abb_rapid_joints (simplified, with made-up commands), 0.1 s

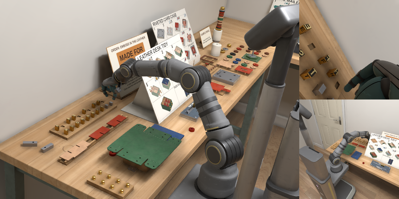R joints 23 36 11 74 -21 30 -5, 634 -177 61, 1 -29 -96, 100 -4 2, 14, tips 13 21 104, 13 58 106, 6 36 62. Torso joints 403. Base. Camera -196 1185 887, 38 -80 -46, -87 -48 12
MoveAbsJ [22.7,36.2,10.6,74.1,-21.4,30.4,-4.9], v10, fine, tool0;
g_MoveTo 14.1;
Set_thumb [13.2,20.7,104.3];
Set_index [12.8,58.2,105.6];
Set_middle [5.6,36.5,62.4];
Set_torso [403.0];
Set_base [0.0,0.0,0.0];

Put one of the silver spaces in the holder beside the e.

MoveAbsJ [22.7,38.0,9.9,74.1,-21.7,28.2,-4.8], v150, fine, tool0;
g_MoveTo 13.9;
Set_thumb [13.3,20.8,104.3];
Set_index [12.9,57.6,104.8];
Set_middle [5.6,36.5,62.6];
Set_base [0.1,0.2,0.0];
